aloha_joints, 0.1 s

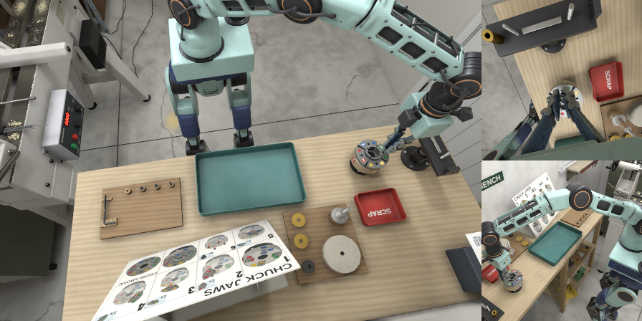R joints -42 59 18 51 -17 72 -33, 464 505 128, 1 -1 -100, 100 -1 1, 9. Torso joints 415. Base. Camera 742 29 809, -41 5 -91, 16 99 -2
[-0.736, 1.034, 0.313, 0.888, -0.300, 1.256, -0.570, 0.06, 0.415, 0.000, 0.000, 0.000]

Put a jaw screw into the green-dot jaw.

[-0.737, 1.036, 0.312, 0.894, -0.301, 1.249, -0.566, 0.00, 0.415, 0.000, 0.000, 0.000]
